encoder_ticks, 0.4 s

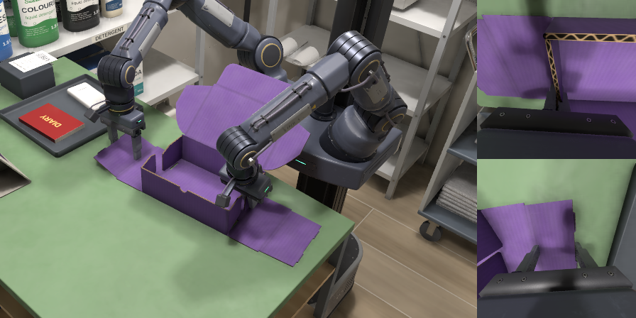R joints 19 43 27 75 -37 70 12, 560 -249 15, 0 7 -100, 8 -99 -7, 68. L joints -18 50 -10 71 -6 84 19, 495 109 19, -36 -2 -93, 6 -100 0, 3. Torso joints 460. Base. Camera 1268 600 881, -64 -45 -63, -62 78 8
2260,2537,2361,2906,1627,2848,2187,68,1838,2618,1929,2853,1984,3006,2263,3,460,0,0,2048

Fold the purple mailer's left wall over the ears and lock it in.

2258,2519,2376,2891,1658,2877,2175,66,1842,2629,1929,2851,1989,3009,2265,1,459,0,0,2048
